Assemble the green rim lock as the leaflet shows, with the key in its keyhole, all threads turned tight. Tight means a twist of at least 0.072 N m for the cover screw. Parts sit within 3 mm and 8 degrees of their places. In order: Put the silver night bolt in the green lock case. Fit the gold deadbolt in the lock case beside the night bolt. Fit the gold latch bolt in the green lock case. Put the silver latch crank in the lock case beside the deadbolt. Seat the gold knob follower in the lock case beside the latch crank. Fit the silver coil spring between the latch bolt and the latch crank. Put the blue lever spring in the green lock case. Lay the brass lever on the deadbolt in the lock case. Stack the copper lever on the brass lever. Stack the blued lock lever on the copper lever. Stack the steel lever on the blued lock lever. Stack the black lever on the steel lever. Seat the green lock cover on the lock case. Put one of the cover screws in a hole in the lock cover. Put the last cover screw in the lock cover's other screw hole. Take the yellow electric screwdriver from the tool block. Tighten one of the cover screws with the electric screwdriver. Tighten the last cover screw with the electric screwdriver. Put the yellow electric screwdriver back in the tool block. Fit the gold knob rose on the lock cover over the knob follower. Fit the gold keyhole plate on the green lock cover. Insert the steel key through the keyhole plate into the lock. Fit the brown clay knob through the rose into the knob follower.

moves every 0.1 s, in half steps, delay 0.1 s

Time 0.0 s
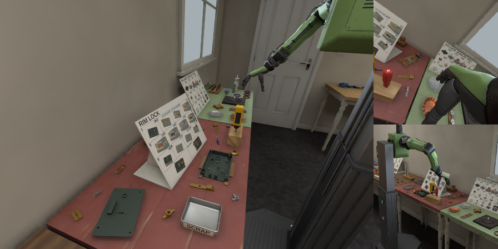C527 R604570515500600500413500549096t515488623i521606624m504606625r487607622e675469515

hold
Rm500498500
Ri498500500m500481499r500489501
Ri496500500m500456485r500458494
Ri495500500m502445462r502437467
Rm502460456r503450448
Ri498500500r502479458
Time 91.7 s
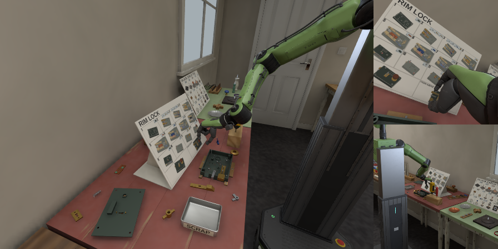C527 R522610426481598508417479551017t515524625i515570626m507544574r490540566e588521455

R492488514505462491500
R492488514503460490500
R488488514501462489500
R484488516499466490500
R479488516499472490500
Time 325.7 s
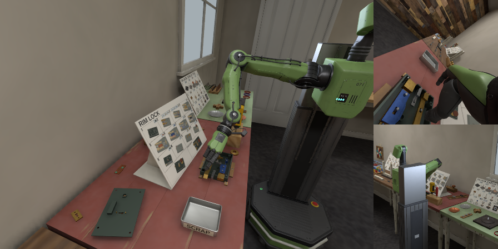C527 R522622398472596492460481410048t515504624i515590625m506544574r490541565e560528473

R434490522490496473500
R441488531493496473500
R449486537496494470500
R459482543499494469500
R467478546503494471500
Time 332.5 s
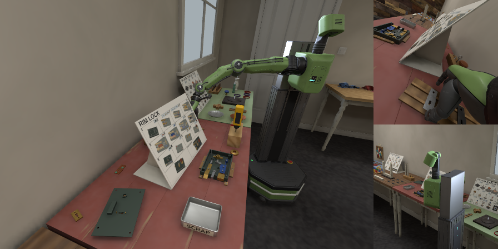C527 R511629506504600494435498424048t515504624i515590625m506544574r490541565e583546550

R502516497507502508500
hold
hold
hold
hold
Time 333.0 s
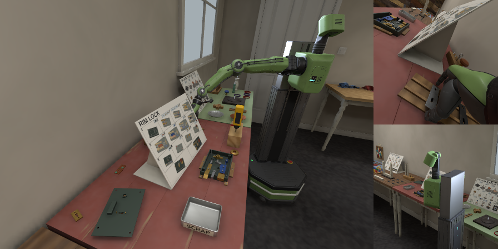C527 R511632505499600498434498425048t515504624i515590625m506544574r490541565e583546549

hold
Rt500505500i500495500
hold
Rt500505500i500495500
Rt500505500i500495500
Ri500495500
Rt500504500i500495500
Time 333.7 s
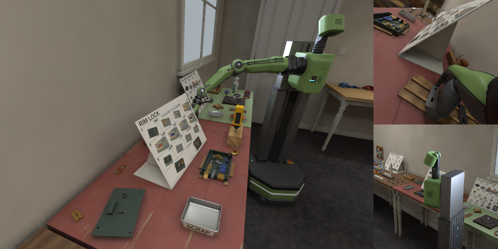C527 R511632505499600498434498425037t515511624i515582625m506544574r490541565e583546549

Rt500502500i500497500
Rt501506500i501493500m500500498r500500499
Rt501509500i501491500m500500497r500500497
Rm500500497
R500498500t500510499m500500497r500500497
R500494500501500498500m500500497r500500497
R500488500501500494500i500491499m500500497
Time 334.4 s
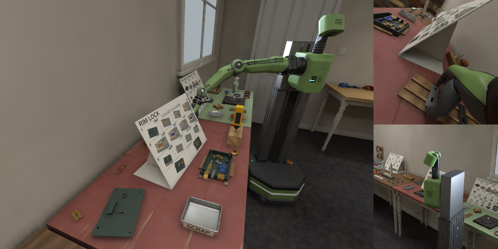C527 R511631506500600498434498425036t515512624i515581626m507544570r490541561e583546549

R500480500501500491500m500500497r500500497
R500476500501500491500
R500474500501498491500i501491499m500500497r500501497
R500478500500500493500
R500486500500500496500m500500497
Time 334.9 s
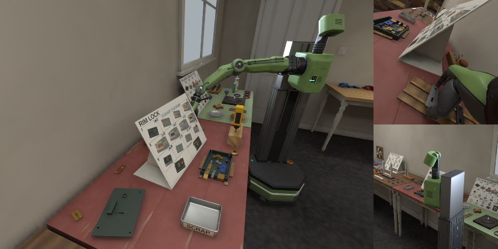C527 R511626505507600499435503424036t515511624i515581625m507544566r490541558e583544547

Rm500501498r500501499
hold
hold
R501498503
R501496503498498499500
R502490504499496497500
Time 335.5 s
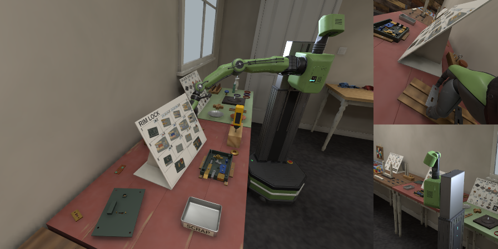C527 R511625506508600499435504424036t515511624i515581625m507545563r490542556e583544547

R502486504499494497500
R503482506499492495500
R507476511498490492500
R511460518495484488500
R517444526495476485500
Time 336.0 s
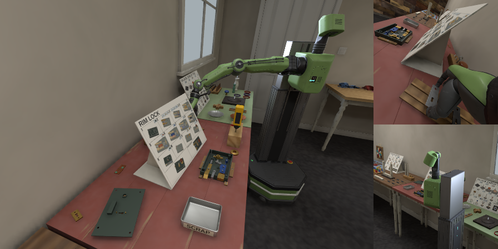C527 R513619508514599498442507419036t515511624i515581625m507545563r490542556e583545547

R522434534493474484500
R528430539491474483500
R532430541491474483500
R533434542492476486500
R528448535493482489500
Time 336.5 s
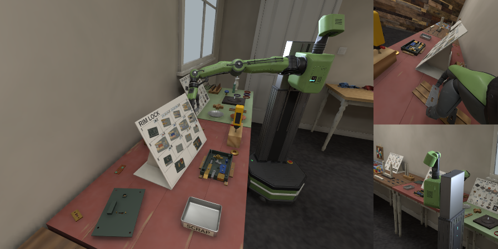C527 R519602518528596496463506407036t515511624i515581625m507545563r490542556e583546549

R523464525496488491500
R514480512499494495500
R505492503499498497500
hold
hold
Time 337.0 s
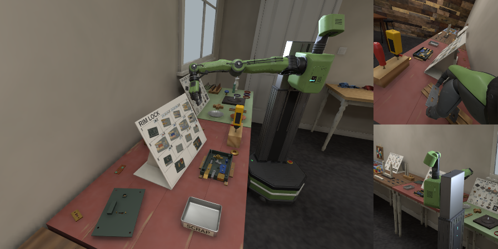C527 R522597521532595495468506405036t515511624i515581625m507545563r490542556e583546549

B501500501
B508500509
B521500523
R501500494 B536501541
R503500486 B549503557
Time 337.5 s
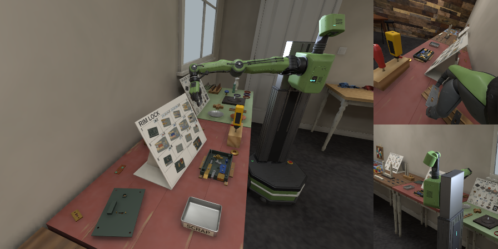C527 R524597510532595495471505404036t515511624i515581625m507545563r490542556e584546535

B558504568
R504498493 B562504570
R503498499 B562504568
B557503563
B549503554
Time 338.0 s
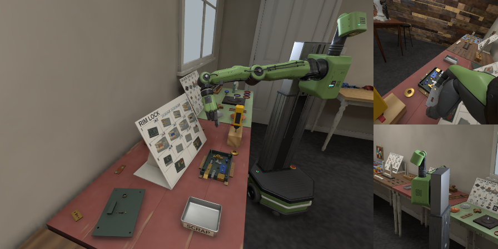C527 R545598436532595504495506400036t515511624i515581625m507545563r490542556e598546475

B536502540
B522501524
R497498510
R495498513
hold
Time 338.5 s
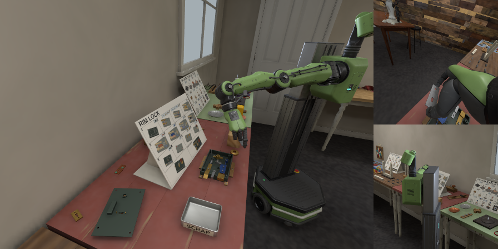C527 R560598407531595507505506400036t515511624i515581625m507545563r490542556e605546456

hold
hold
hold
hold
R491514499500506504500
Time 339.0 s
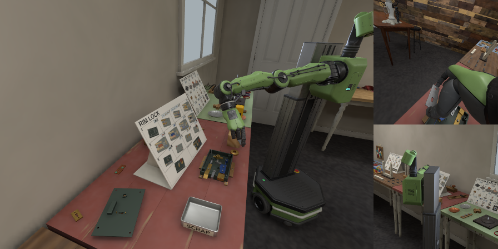C527 R559598408532595507505506400036t515511624i515581625m507545563r490542556e605546457

R482532495500512507500
R470552492500520512500
R462564490498526515500
R459570488498528520500
R461564487498528520500
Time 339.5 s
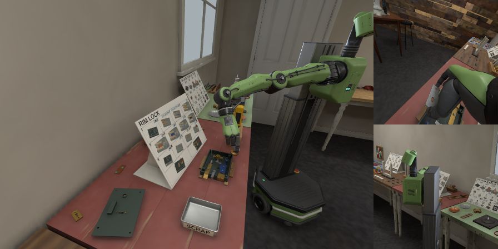C527 R552611406522597502487505401036t515511624i515581625m507545563r490542556e604548460

R469550489497522517500
R477536492498516512500
R487518495498508508500
hold
hold
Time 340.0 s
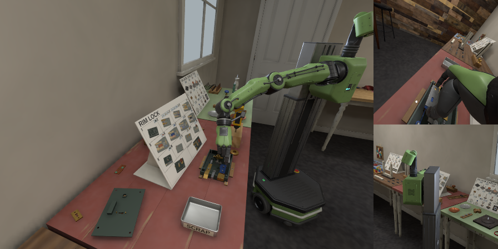C527 R546619404513599498475501403036t515511624i515581625m507545563r490542556e604549461

hold
R495504497499506502500
R490512494499510506500
R484526491497516510500
R483536493495516513500
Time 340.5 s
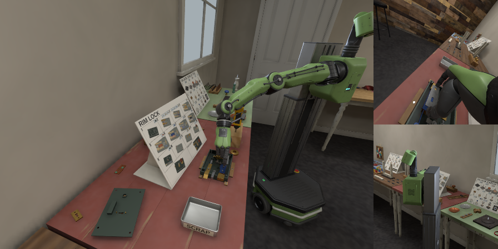C527 R544621403510599496469499405036t515511624i515581625m507545563r490542556e604550462

R489538496495512513500
R497534498496506511500
R501524498498502508500
R502516501
hold
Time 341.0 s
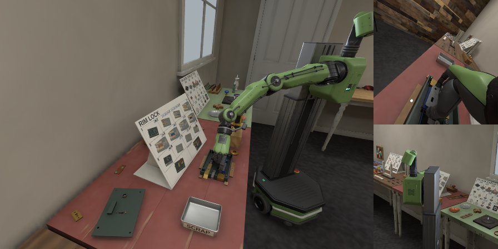C527 R543629402501600493463494407036t515511624i515581625m507545563r490542556e603552464

hold
hold
hold
hold
hold
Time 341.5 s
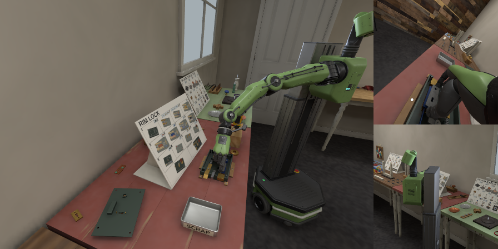C527 R543629402501600493463494407036t515511624i515581625m507545563r490542556e603552464

hold
hold
hold
R502496501503498499500
R504494500
R506494501505496499500
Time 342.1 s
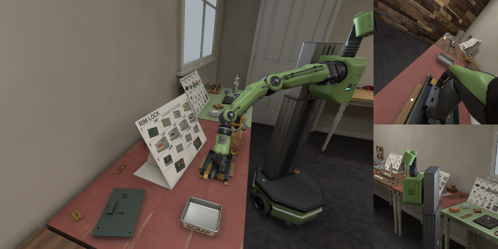C527 R543629402502600494464495407036t515511624i515581625m507545563r490542556e603551464

R506496501505498499500
hold
hold
hold
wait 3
R500500500496498500500
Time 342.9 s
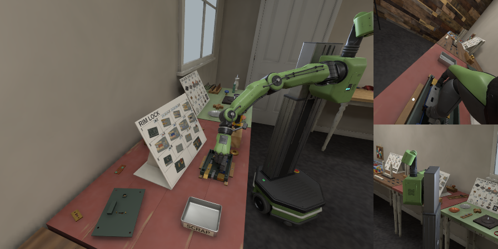C527 R544628402503600496465498406036t515511624i515581625m507545563r490542556e604550463

R500502500494498499500
R500504500496500500500
R500504500499500502500
R501504498499500502500
R501502498499500502500
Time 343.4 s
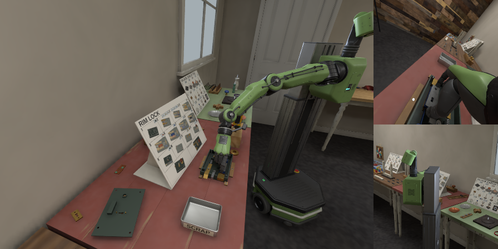C527 R544629402502600493466495406036t515511624i515581625m507545563r490542556e603552464

R500502500
hold
hold
hold
hold
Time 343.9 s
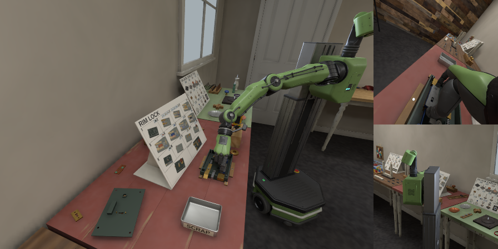C527 R544630402502600493466494406036t515511624i515581625m507545563r490542556e603552464

Rt500504500i501495500
Rt500499500i500499500
Rt500498500i500502500
Rt500498500i500503500
Rt500497500i500504500
Rt500497500i500504500m500500501
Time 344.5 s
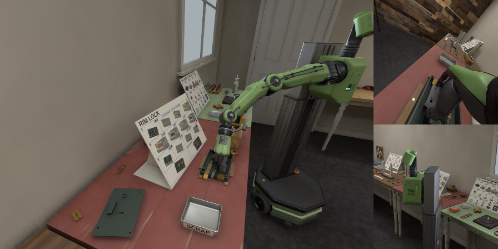C527 R544630402502600493466494406041t514509624i515584625m507545563r490542556e603552464

Rm500499505r500499505
Ri500501500m500500506r500498506
R500496500m500500506r500498506
R500492500501500498500m500500506r500499505
R500486500502500497500
